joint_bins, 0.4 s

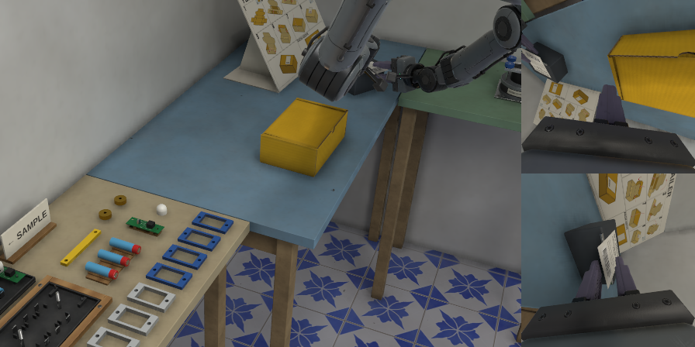R joints 3 7 23 46 -18 23 84, 527 -425 82, 96 -13 -26, 26 -3 97, 26. L joints 22 5 -70 76 3 -50 73, 445 -130 145, 50 -32 -80, 8 94 -32, 0. Torso joints 724. Base. Camera -538 1142 913, 59 -60 -54, -70 -72 4

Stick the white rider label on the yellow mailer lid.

131 129 127 124 128 130 128 71 128 128 128 128 128 128 128 0 128 128 128 128
